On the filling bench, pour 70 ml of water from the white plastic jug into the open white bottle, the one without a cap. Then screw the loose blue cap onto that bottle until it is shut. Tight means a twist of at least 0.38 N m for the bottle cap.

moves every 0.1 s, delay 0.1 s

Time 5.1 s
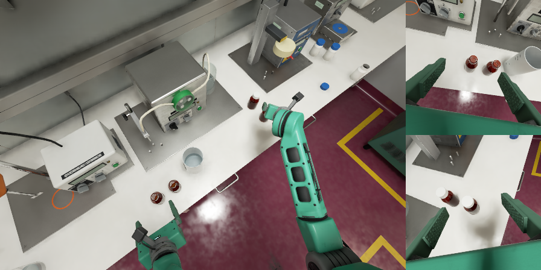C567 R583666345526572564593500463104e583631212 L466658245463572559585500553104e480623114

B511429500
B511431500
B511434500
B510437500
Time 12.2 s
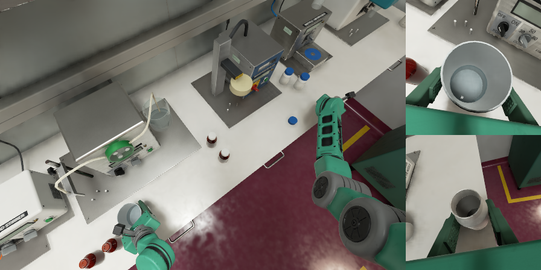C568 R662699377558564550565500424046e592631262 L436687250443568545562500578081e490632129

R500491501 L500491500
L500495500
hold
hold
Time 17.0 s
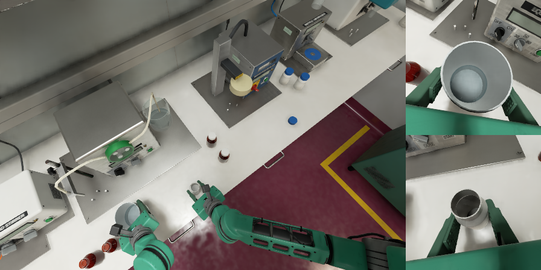C568 R491702276447564556572500569046e612630223 L436683250443568546562500578081e490632129

hold
hold
hold
hold
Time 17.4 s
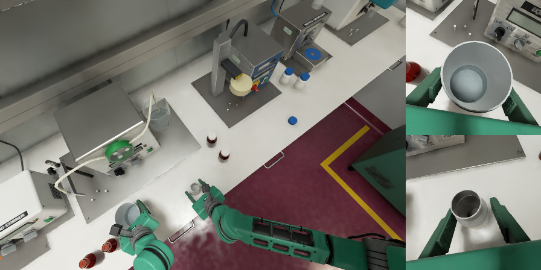C568 R491702276447565555573500569062e612630223 L436683250443568546562500578081e490632129

hold
hold
hold
R503497497 L504499501499502501500
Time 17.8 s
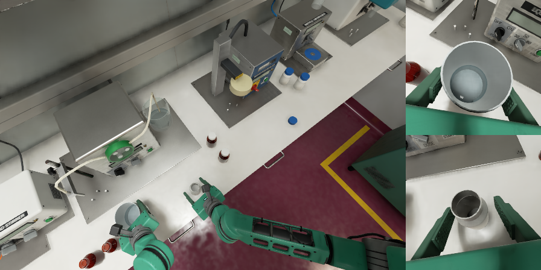C568 R491702276447565555573500569076e612630223 L436683250443568546562500578081e490632129

R506492493 L509498502498504501500
R513484486 L517497503495508502500
R519477481 L524496504493511503500
R524472478 L531496505491514504500
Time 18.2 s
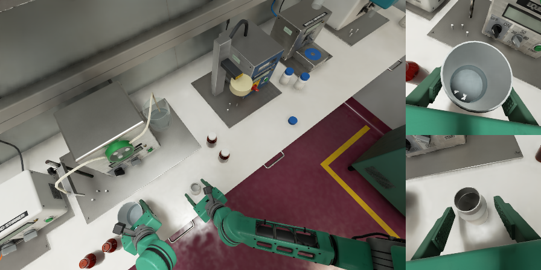C568 R493699273447565555573500569076e615629224 L439683251444569546566503575081e489632128

R527470480501501499478 L534496506490515504500
R529471492501502497500 L535495506490516504500
R530474508501502495500 L535495506490516504500
R533479527501503492500 L535495505490516504500
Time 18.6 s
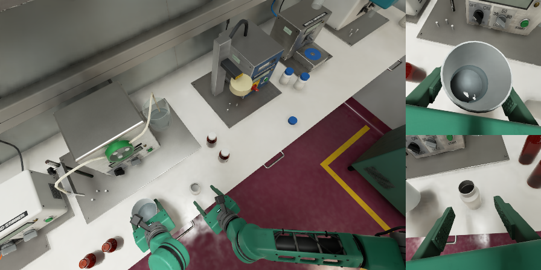C568 R503688267449565556573498568076e627622229 L451681253450572547579516560081e484632128

R535482540501504489500 L536496505490516504500
R536484547500505488500e490496443 L536496505490516504500
R537486548500504488500e478501443 L534496506489516504500
R539488548500503488500e468504447 L531496506489514505500
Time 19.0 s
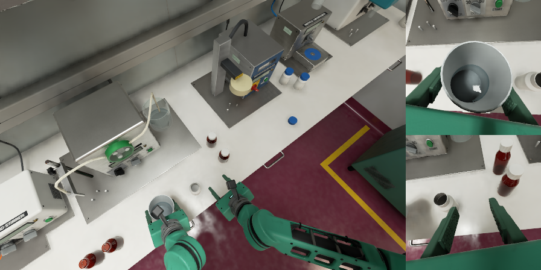C568 R516681280460571559575489565054e629617213 L465680255456576547588527539081e480633131

R541488549499503488500 L527498506488511506500
R541490547498503488500 L519501506488507508500
R542492546497502488500 L513503507487504509500
R543494545496501488500 L508505507487502511500
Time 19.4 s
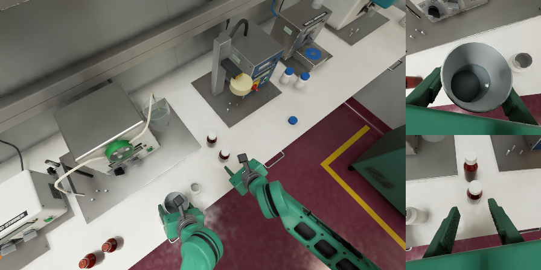C568 R531676298474577559575478562054e615619194 L475679257457580542590539520081e478635140

R545495544495500489500 L506504507487500511500
R546497542494500490500 L505504506487500511500
R547500541493500490500 L505504506487500511500
R547501539492499490500 L506504506488500510500
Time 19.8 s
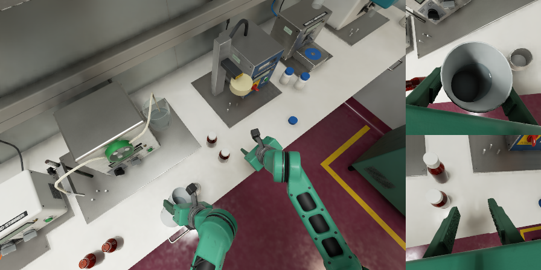C568 R548674315485583554572472564054e594625194 L478681259446579528584554510081e481637153

R548503538491498491500 L505503506489500510500
R548505536490497492500 L504502505492500507500
R549507534489497493500 L502502502494500505500
R549508532488497493500 L501500501
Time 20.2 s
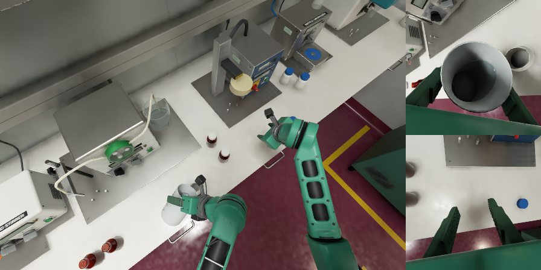C568 R566675329494590543567471569054e582631209 L480682262436575517576565502081e485638163

R550509531488497494500
R550512529487496495500
R550513527487496497500
R550515525486496498500
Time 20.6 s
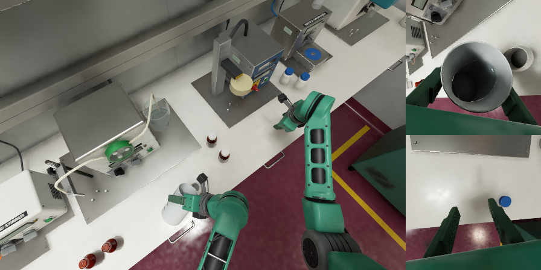C568 R585679342499596528562478576054e579633231 L480682262435574516575566500081e486637165

R550516524486496498500
R548518522487496499500
R544520519488496499500
R533523513491497499500 L500500500499500501500
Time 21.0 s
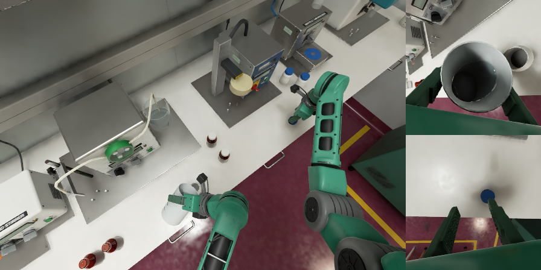C568 R604685351500600510557492582054e584630253 L480682262435574516575566500081e485637164

R522525509494498500500
R510522504497499500500
R504516501
R500508500
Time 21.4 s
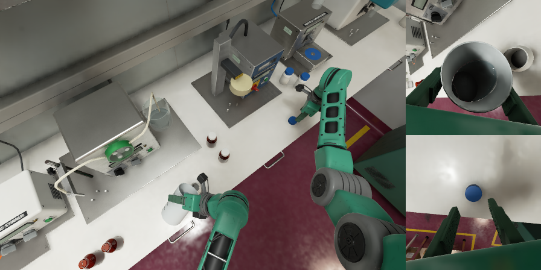C568 R614694355499600500554501584054e589626265 L480682262434574515575566500081e486637165

hold
hold
L500499500
hold
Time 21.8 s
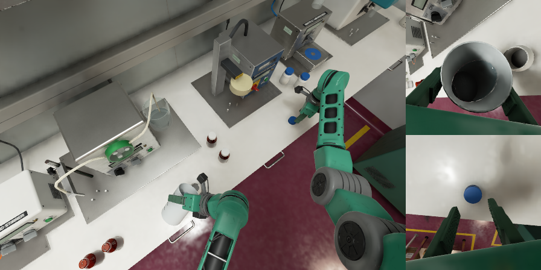C568 R614696355500600500554500584054e589626265 L480683262434574515575566500081e486637165

hold
hold
L499499500
hold
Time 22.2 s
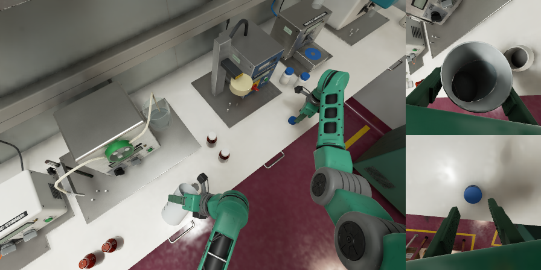C568 R614696355500600500554500584054e589626264 L480682262434574515575566500081e486637165

hold
hold
hold
hold
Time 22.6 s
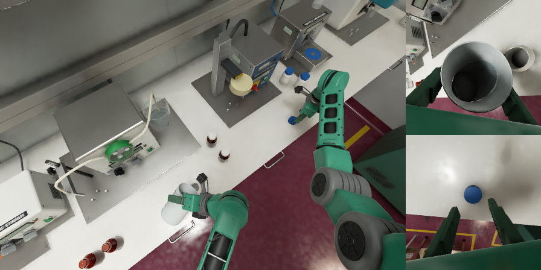C568 R614696355500600500554500584054e589626264 L480682262434574515575566500081e486637165

hold
hold
hold
L500500500499500501500
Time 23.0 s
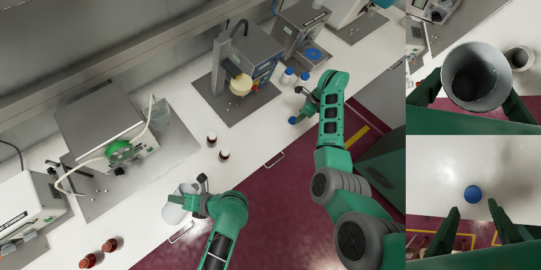C568 R614696355500600500554500584054e589626264 L480682262434574515575566500081e486637165

L500500500497500502500
L501500500496500504500
L502500501495500505500
L502500501494500505500
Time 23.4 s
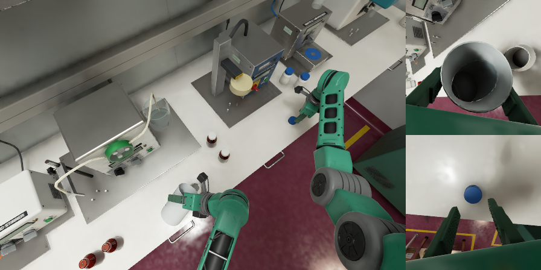C568 R614696355500600500554500584054e589626264 L480683262433573513573568498081e486637166

L501499501493500505500
L500499501494500505500
L501499501495500505500
L501499500496500504500
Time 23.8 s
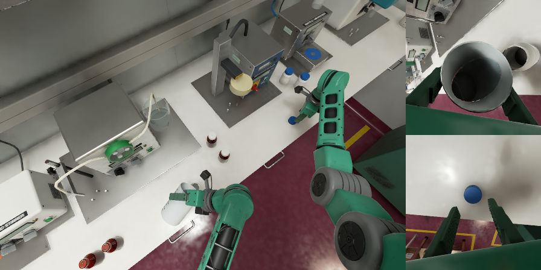C568 R614696355500600500554500584054e589626264 L480683262428569507569572492081e488637171

L500498500497500503500
L499498500497500502500
R500501500 L499499500497500502500
L500499500498500502500
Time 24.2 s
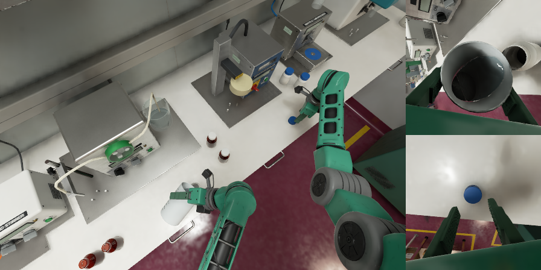C568 R614696355500600500554500584054e589626264 L480682262425566504566575489081e489636173

hold
L501498500499500501500
hold
hold
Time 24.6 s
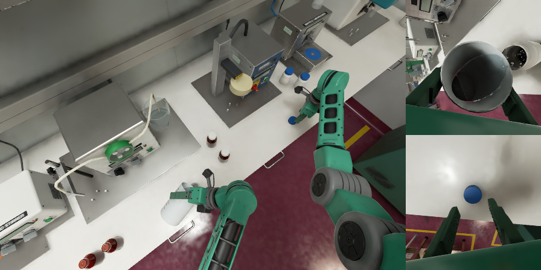C568 R614697355500600500554500584054e589626265 L480682262424565503564575488081e490636174

hold
L499499500499500501500
hold
hold
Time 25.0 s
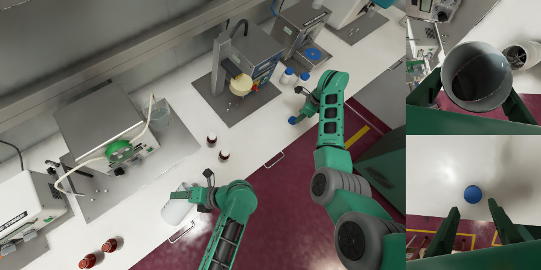C568 R614697355500600500554500584054e589626265 L481682262424565503564576487081e490636174

hold
hold
L500499500499500501500
hold
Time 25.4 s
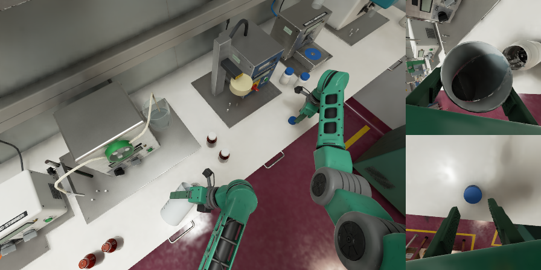C568 R614696355500600500554500584054e589626265 L480682262424565502564576487081e490636174

hold
hold
hold
L500499500499500501500
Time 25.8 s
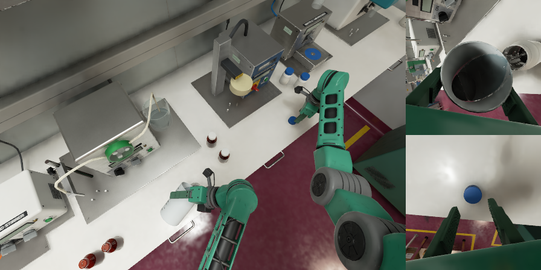C568 R614696355500600500554500584054e589626264 L480682262423564502563576486081e490636175

hold
hold
hold
hold
